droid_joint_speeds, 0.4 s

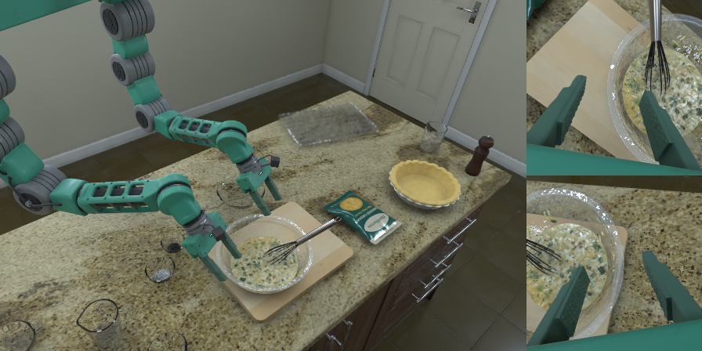R joints -15 -11 29 88 18 -84 -141, 554 -118 158, 59 4 -81, 2 -100 -4, 66. L joints -13 -8 20 95 148 86 -10, 551 135 159, 59 -2 -81, 1 -100 3, 66. Torso joints 512. Base. Camera 889 -642 994, -33 69 -65, 89 46 3

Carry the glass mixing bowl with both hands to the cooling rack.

[0.03, 0.16, -0.10, -0.21, -0.06, 0.19, -0.08, 0.37, 0.01, 0.15, -0.09, -0.21, 0.07, -0.20, 0.08, 0.37, 0.000, 0.000, 0.000, 0.000]
